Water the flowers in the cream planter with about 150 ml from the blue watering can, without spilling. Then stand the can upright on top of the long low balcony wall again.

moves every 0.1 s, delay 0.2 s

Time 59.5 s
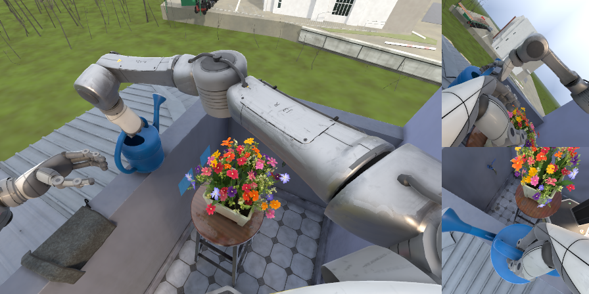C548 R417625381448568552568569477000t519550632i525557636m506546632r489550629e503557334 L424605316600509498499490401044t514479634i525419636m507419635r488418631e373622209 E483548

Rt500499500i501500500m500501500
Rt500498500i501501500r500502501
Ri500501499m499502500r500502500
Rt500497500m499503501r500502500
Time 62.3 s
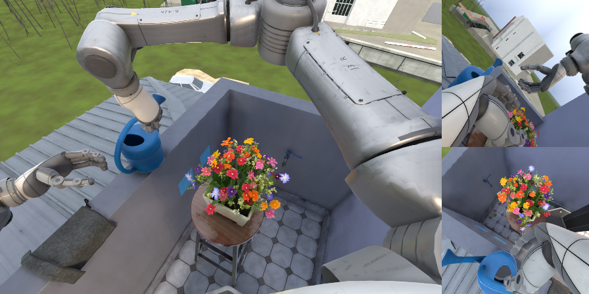C548 R442596362447567552567570477041t514522634i525580636m506580635r489580631e532535346 L424605316600509498499490401044t514479634i525419636m507419635r488418631e373622209 E483548

R513495494
R506498497
hold
hold
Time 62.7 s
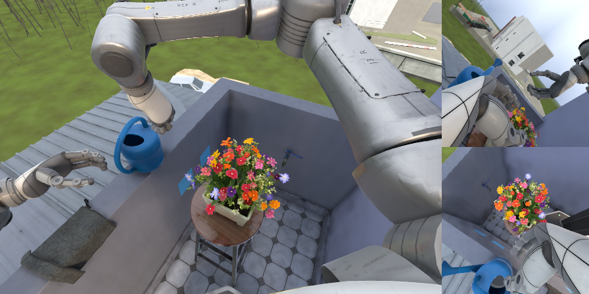C548 R452593357448568552568570477041t514522634i525580636m506580635r489580631e540532347 L423605316600509498499490401044t514479634i525419636m507419635r488418631e372622209 E483548

hold
hold
hold
R501498499
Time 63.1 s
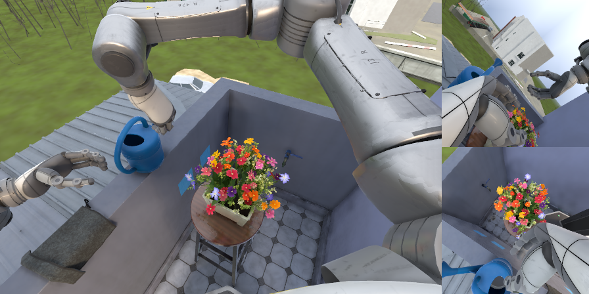C548 R452593357448568552568570477041t514522634i525580636m506580635r489580631e541532347 L423605316600509498499490401044t514479634i525419636m507419635r488418631e372622209 E483548

R502498500
hold
hold
hold
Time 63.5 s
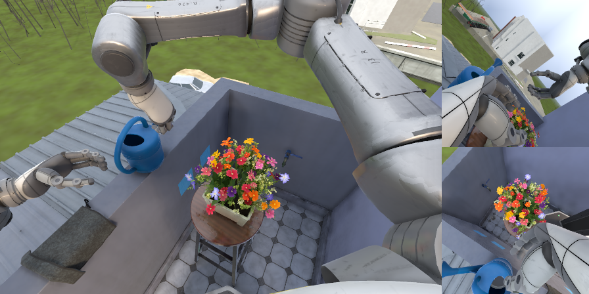C548 R453593357448568552568570477041t514522634i525580636m506580635r489580631e541532347 L423605316600509498499490401044t514479634i525419636m507419635r488418631e372622209 E483548

hold
hold
R501499499
hold
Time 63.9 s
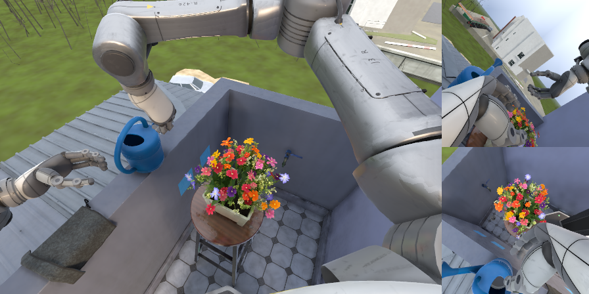C548 R453593357448568552568570477041t514522634i525580636m506580635r489580631e541532347 L423605316600509498499490401044t514479634i525419636m507419635r488418631e372622209 E483548

hold
hold
hold
hold
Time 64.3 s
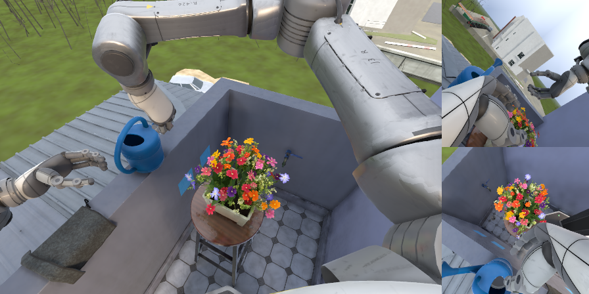C548 R453593357448568552568570477041t514522634i525580636m506580635r489580631e541532347 L423605316600509498499490401044t514479634i525419636m507419635r488418631e372622209 E483548

hold
hold
hold
hold
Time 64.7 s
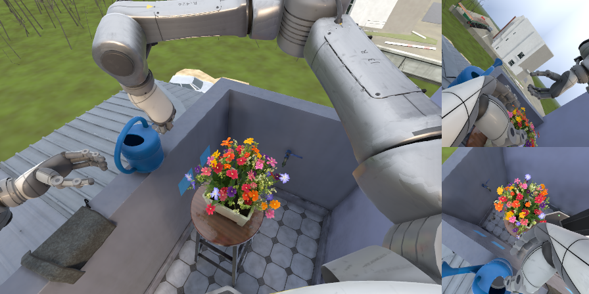C548 R452593357448568552568570477041t514522634i525580636m506580635r489580631e541532347 L423605316600509498499490401044t514479634i525419636m507419635r488418631e372622209 E483548

hold
hold
hold
hold
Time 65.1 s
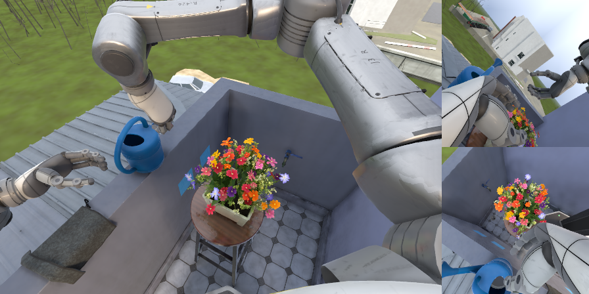C548 R452593357448568552568570477041t514522634i525580636m506580635r489580631e541532347 L423605316600509498499490401044t514479634i525419636m507419635r488418631e372622209 E483548

done
